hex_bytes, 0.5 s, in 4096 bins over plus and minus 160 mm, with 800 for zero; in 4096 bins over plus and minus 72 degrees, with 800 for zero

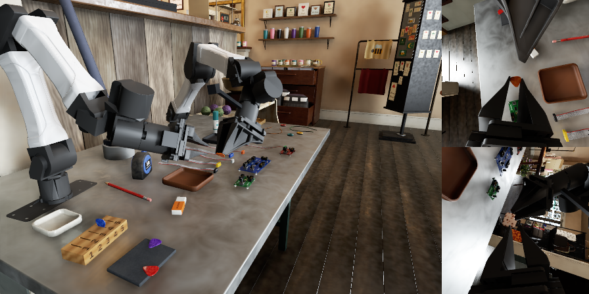R -41 201 604, 90 30 32, 17 -91 38, 16. L 2 212 630, -27 77 -57, -65 29 70, 21. Camera 325, 0 31 95, 100 0 0

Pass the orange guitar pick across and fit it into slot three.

8287CF86480280C80BC818157E97F881481D809BAD
